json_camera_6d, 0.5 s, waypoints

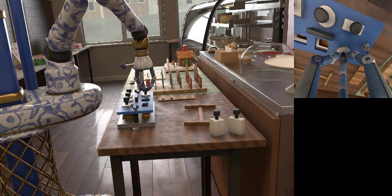R -9 -46 1253, 9 95 28, 21 -30 93, 16, tips 0 -15 146, 14 8 146, -15 9 146. Base. Camera 411, -7 -96 -27
{"arm": {"position": [-0.009, -0.046, 1.253], "rotation": [-0.974, 0.028, 0.226, 0.208, -0.298, 0.932], "gripper": 0.016, "thumb": [0.000, -0.015, 0.146], "index": [0.014, 0.008, 0.146], "middle": [-0.015, 0.009, 0.146]}, "base": [0.000, 0.000, 0.000]}

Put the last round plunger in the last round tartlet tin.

{"arm": {"position": [-0.009, -0.044, 1.254], "rotation": [-0.974, 0.029, 0.226, 0.208, -0.299, 0.931], "gripper": 0.018, "thumb": [0.000, -0.016, 0.146], "index": [0.016, 0.009, 0.146], "middle": [-0.016, 0.009, 0.146]}, "base": [0.000, 0.000, 0.000]}
